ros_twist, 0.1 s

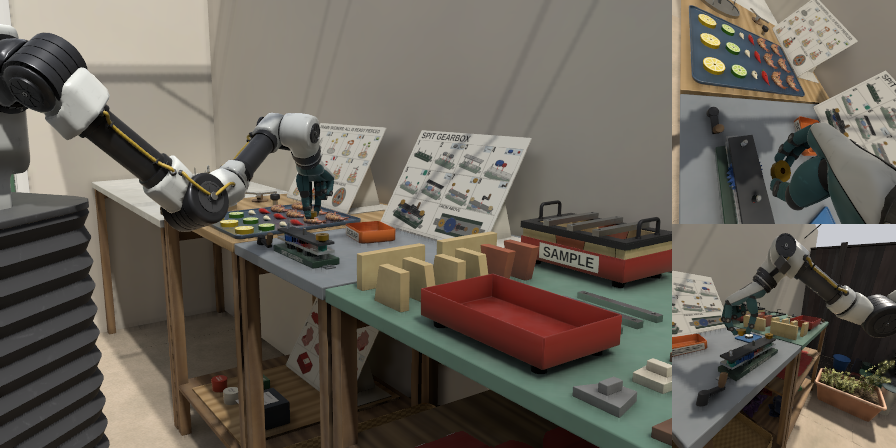R 597 -368 103, 0 0 -100, 99 15 0, 21, tips 15 29 124, 24 63 125, 6 65 125, -10 43 56, -22 42 51. Base. Camera -785 -1014 386, 90 38 -20, 38 -92 -1

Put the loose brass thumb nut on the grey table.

twist: {linear: {x: -0.041, y: -0.192, z: -0.100}, angular: {x: 0.00, y: -0.03, z: 0.80}}
gripper: {position: 0.006}
thumb: {thumb_x: 0.000, thumb_y: 0.000, thumb_z: 0.000}
index: {index_x: 0.000, index_y: 0.000, index_z: 0.000}
middle: {middle_x: 0.000, middle_y: 0.000, middle_z: 0.000}
ring: {ring_x: 0.000, ring_y: 0.000, ring_z: 0.000}
little: {little_x: 0.000, little_y: 0.000, little_z: 0.000}
cmd_vel: {linear: {x: 0.000, y: 0.000}, angular: {z: 0.00}}
